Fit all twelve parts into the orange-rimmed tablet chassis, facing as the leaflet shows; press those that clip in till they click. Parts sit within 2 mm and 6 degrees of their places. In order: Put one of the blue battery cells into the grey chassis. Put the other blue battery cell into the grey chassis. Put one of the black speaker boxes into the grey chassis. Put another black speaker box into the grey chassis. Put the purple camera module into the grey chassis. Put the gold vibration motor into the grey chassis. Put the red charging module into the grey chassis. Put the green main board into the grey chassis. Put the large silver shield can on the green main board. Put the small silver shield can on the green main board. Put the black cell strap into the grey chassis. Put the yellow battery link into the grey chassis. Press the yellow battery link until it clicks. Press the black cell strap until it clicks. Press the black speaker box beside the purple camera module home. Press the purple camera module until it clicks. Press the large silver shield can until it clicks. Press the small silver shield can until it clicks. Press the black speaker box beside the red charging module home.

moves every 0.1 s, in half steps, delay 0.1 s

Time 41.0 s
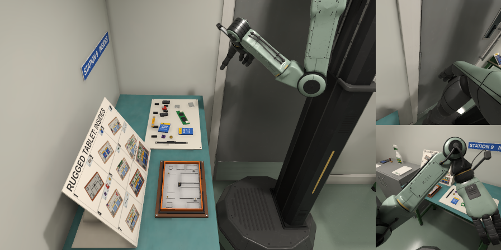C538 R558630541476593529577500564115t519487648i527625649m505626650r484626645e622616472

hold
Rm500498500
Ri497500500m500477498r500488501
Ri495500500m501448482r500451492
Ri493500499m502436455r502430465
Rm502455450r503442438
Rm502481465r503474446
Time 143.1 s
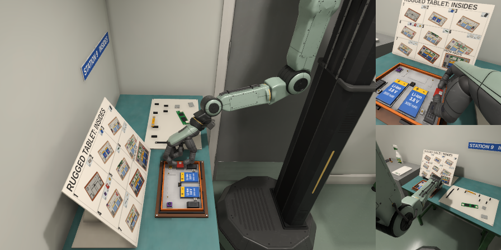C538 R498687426504589456400502495010t523535629i524575631m508554576r486551567e607618479

hold
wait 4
R500502500
R500506500
R500506500
R500506500
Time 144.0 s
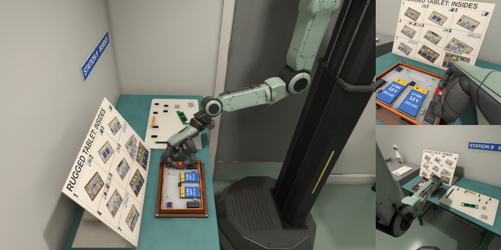C538 R498688426504589455400502495010t523535629i524575631m508554576r486551567e607618479

R500506500
R500504500
hold
hold
hold
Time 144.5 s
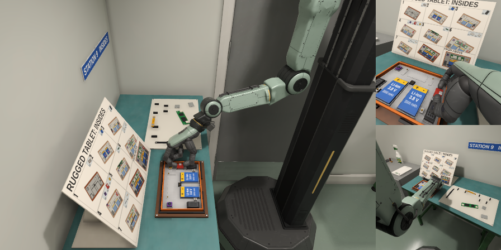C538 R498689426504589455400502495010t523535629i524575631m508554576r486551567e607618479

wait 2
Rt500504498i501495497
Rt500499500i500499500
Ri500501500
Rt500499500
Rt500499500i500502500
Rt500498500i500502500
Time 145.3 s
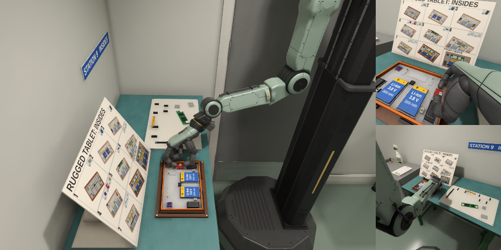C538 R498689426504589455400502495011t523534629i524575631m508554576r486551567e607618479

Rt500495500i499503500
hold
Rt500496501i500502500
Rt500497501
R502498500
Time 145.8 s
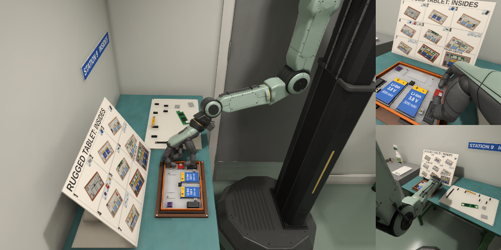C538 R498689426503589455400501495016t523531628i523578631m508554576r486551567e606618479

R502492500i500501500
R502480506
R501464516500498502500
R503458538500496502500t499502500i500497499m500499514r500497513
R504462568500494500500t499505500
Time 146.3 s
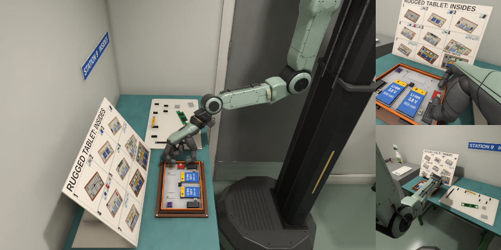C538 R498684428503590456400501495019t523529629i523579631m508554576r486551567e608618479

R505472588500492500500t500505500
R505482596500490500500i500500501
R505490598500488500500t500501499i500498499m500500499r500500499
R503492600500488500500t500499499i500499500m500499500r500501500
R503496600502490500500t500501500r500501500
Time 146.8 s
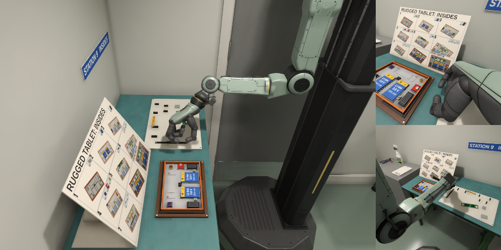C538 R500677451506589456401500487011t522534629i523577631m508553589r487548580e611618478

R505498600502490498500t500503499i500497499m500500499r500500499
R505500600500488498500t500501500i500501500m500501500r500499500
R503500600500488500500t500501500
R503504600502490500500m500500501r500500501
R505506602502490498500
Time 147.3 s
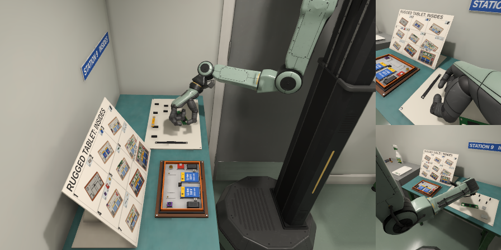C538 R501677479510589456403499477010t522536628i524576630m508553589r487548579e602618481

R505508602502490498500
R505512600502490498500
R503516590502490498500
R504518576
R502522554502496500500
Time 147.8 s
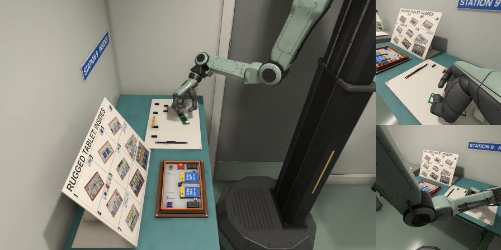C538 R503679506514589457405500468009t522536629i524577630m508553589r487548580e589615492

R501524532
R499520516
R500514506
hold
R500502500
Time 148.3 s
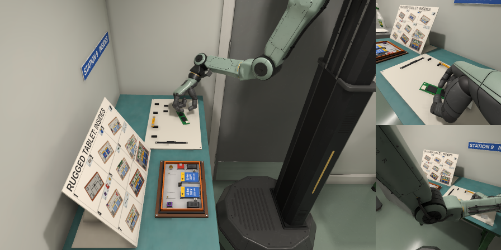C538 R503685514515590458406500466009t522536629i524577630m508553589r487548580e584613498

hold
hold
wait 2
R496502494
R492506488500502500500
R489514480
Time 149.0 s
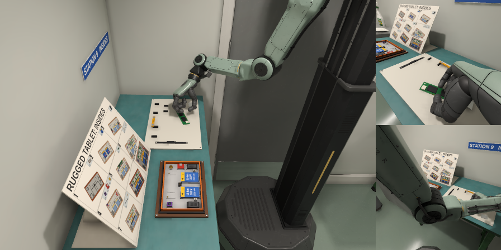C538 R503685513515590458406500466009t522536629i524577630m508553589r487548580e584613498

R485520473500502500500
R489522480
R494520492
R498514498
hold
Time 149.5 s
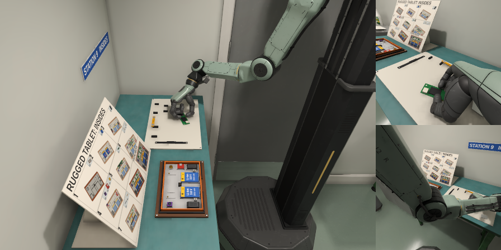C538 R500691509515590458405500468009t522536629i524577630m508553589r487548580e583613497

hold
R500500500t500502500i500499500
Rt500505500i501495500
hold
Ri501495500
Rt500501498i500497498r500500499
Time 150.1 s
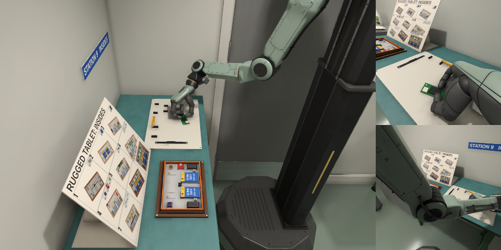C538 R500691509514590458405500468006t523539629i524575631m508552589r487548580e583613497

Rt501506496i501492496m500500497r500500497
Rt501512494i502488493m500499496r500500496
Rt501514493i502487493
Rt501515493i502486493m500500496r500500497
Ri503486493m500500496r500500497
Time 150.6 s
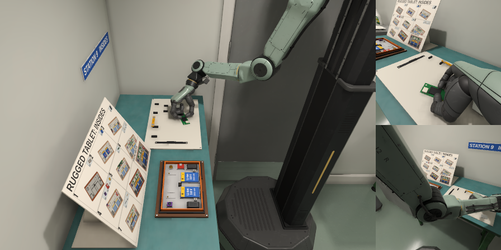C538 R500691509514590458405500468006t522538629i524574631m508552586r487548576e583613497

Rm500500496r500500497
Rm500500496r500501497
Rm500500496r500501497
hold
Rm500501497r500501497
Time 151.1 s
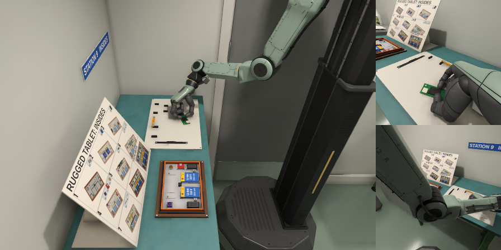C538 R500691509514590458405500468006t522538629i525573631m508552579r487549571e583613497

hold
R500494500
R500486498t502515493m500501499r500502498
R500472490500502500500
R499458476
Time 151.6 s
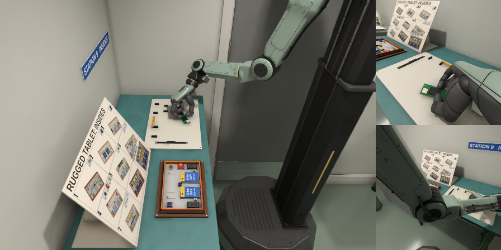C538 R500690509514590458405500468006t522538629i525573631m508553576r486551568e584614497

R496458448500504500500
R492464424500508502500
R493476408498508502500
R493484402498508502500
R493488402498510502500
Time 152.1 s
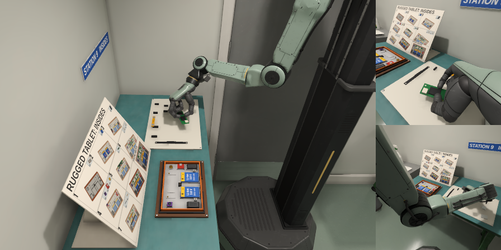C538 R499680493511590458404500473006t522538629i525573631m508554576r486552567e593617487

R493492404498510502500
R493494404498510502500
R491496402498510504500
R491498402498510504500
R493500402498510502500
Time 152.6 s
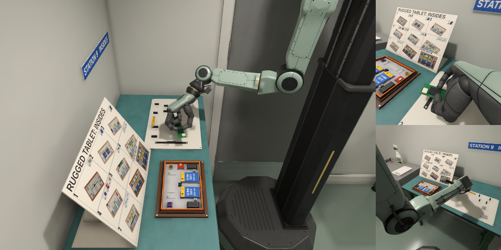C538 R496677466506590457402498481006t522538629i525573631m508554576r486552567e604618479

R491500402498510502500
R493502402498510504500
R491502402498510504500
R491504402498510504500
R491506402500508502500
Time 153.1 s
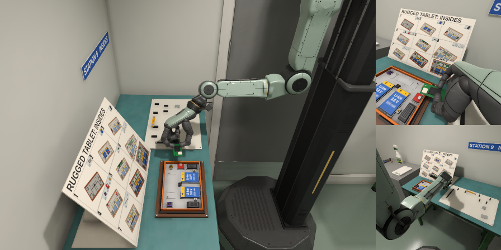C538 R494678438501590456401496491006t522538629i525573631m508554576r486552567e608618479

R491508404500508502500
R489510404498510502500
R491514406498508502500
R493518418500506502500
R496522438
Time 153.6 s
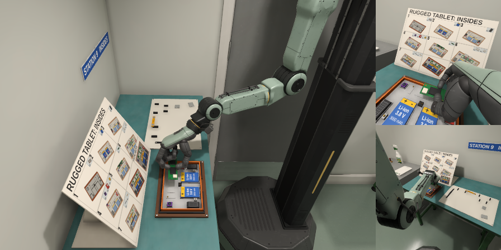C538 R491680412496590456400494499006t522538629i525573631m508554576r486552567e601618476

R497524462
R499522480
R500518494
R500510500
R500504500
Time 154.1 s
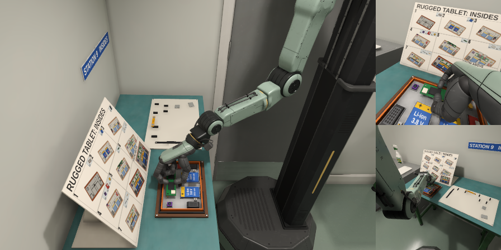C538 R491686401495590456400494500006t522538629i525573631m508554576r486552567e596617473

Rt503516492
R500500500
hold
hold
hold
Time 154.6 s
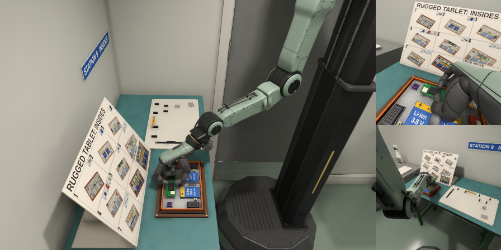C538 R491687401495590456400494500006t523538629i525573631m508554576r486552567e596617473

hold
R500502500
R502504502498500500500
R500506502
R500508500
R500506500
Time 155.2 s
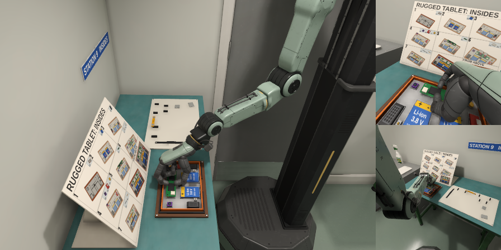C538 R491687402495589455400494500006t523538629i525573631m508554576r486552567e596617473

R500506500t502512495i501490495
Rt500504498i500496498
Rt500499500i500501500
hold
Rt500498500i500501500
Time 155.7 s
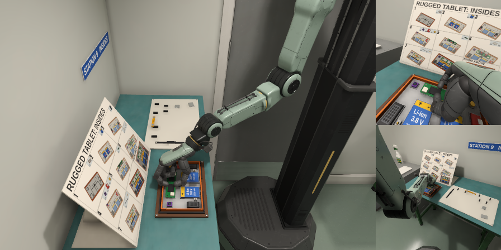C538 R491688402495589455400494500007t523538629i524574631m508554576r486552567e595617472

Ri500502500
Rt500496500i500503500
Rt500495501
hold
Rt499497501i500501500
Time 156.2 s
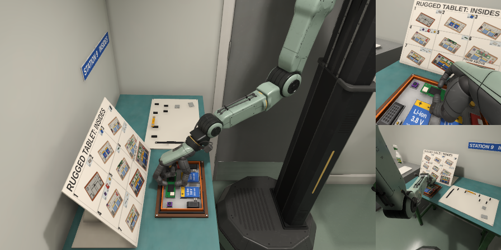C538 R491688402495589455400494500012t524534629i525577631m508554576r486552567e595617472

hold
hold
R502494500t498503500i499496500m500499514r500496513
R500488500t498505500i499495500
R494488498500498502500i500495500
R490492498502496504500t500503500i500497500
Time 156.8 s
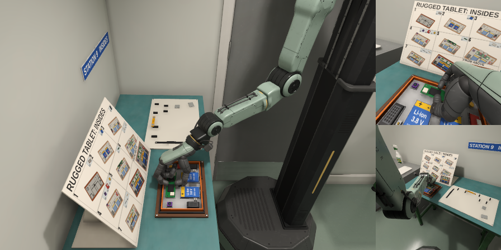C538 R491687402495589455400494500007t522537629i524573631m508552588r487548579e596617473

R492500498t500502500
R498506498t500502500
R500508500t500503500
R500510500t501501499i501497499
R500510500t501507496i502492496m500500497r500500497
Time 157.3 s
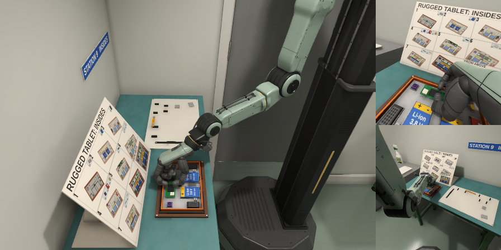C538 R489688401494590456400492498002t522540629i524571631m508553590r486548580e595617472

R500510500t500501500i500501500m499500500r500501500
R502508500i499503501r500500501
Rt498497503i498506503m500500502
R504506502
Rt498497503i499504502
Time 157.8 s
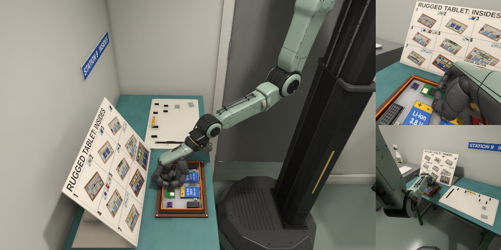C538 R489688401494589456400492498000t523544627i524570630m508553590r487548580e594617472

R506508502t498496503i500501500
hold
R504508500t498495504i500499500
Rt498494504i500499500
R504508500t497494504
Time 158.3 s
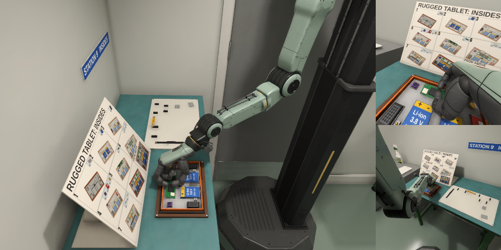C538 R490688401493589456400492499000t523544628i524572631m508553590r487548580e595617472

hold
R504508502t497494503
R502508504t498494503
Rt498494503
R500510502
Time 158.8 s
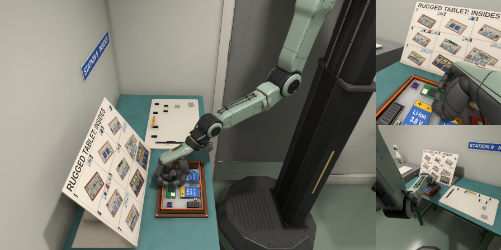C538 R490688401494589456400492499001t522542629i524572631m508553590r487548580e595617472

R500510500
hold
R502510498
Rt497496503
R504510498
R506510500
hold
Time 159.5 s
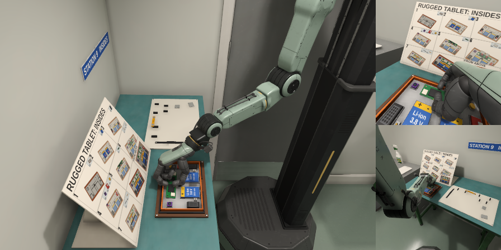C538 R490688401494589456400492499002t522541629i524572631m508553590r487548580e595617472

R502510502
Rt499495503
hold
hold
R502500500t498496503
R502490500
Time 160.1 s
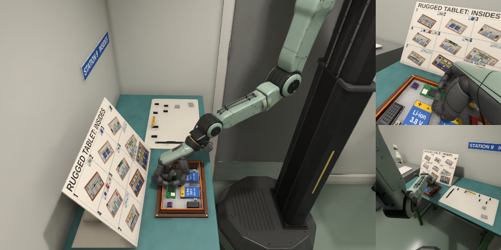C538 R490688401494589456400492499002t522541629i524572631m508553590r487548580e595617472

R502490500
R500494500t501501499
R500500500t501503498
R500504500t502504498
R500510500t501503498
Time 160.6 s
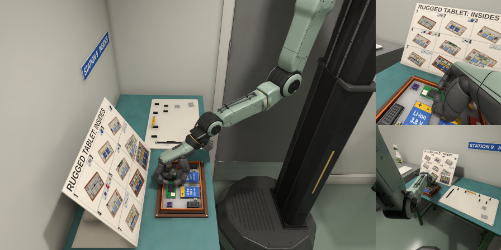C538 R490687401494590456400492498004t521539630i524572631m508553590r487548580e596617473

R500514500
R500514500
R500510500
R502508502
Rt499499501
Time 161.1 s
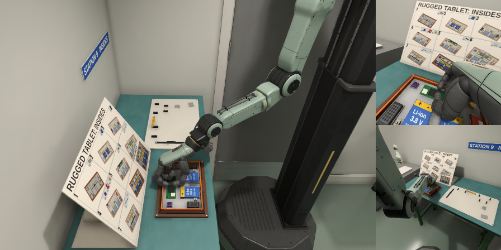C538 R490689401494589456400492498001t523542628i524572631m508553590r487548580e595617472

R500508500
R500508498
hold
Rt499499501
hold
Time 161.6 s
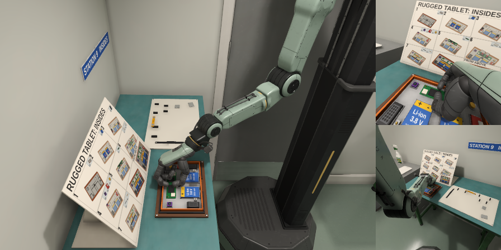C538 R490689401494589456400493498001t523542628i524571631m508553590r487548580e595617472

hold
R502502500
R502494500t499499501
R500488500
R500482502
R504474514
R505464530t501499500i500501500
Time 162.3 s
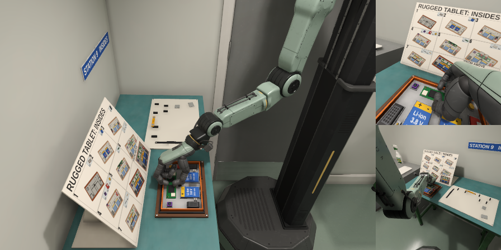C538 R490686401494590456400493498002t522541629i524571631m508553590r487548580e596617473

R508466556502498498500t500495500i499505500
R513474580506496498500t500492500i499508500
R515482593506496500500t500492500i499508500
R517488597508496498500
R515492597508496498500
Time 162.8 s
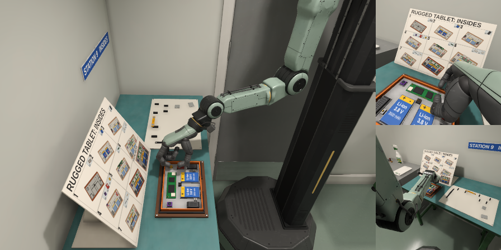C538 R493679419495591459400493496013t522534629i523579631m508553590r487548580e605618478

R515494597508496498500
R515496597508496498500
R515496597508496498500
R515498599510496498500
R515498599510496498500
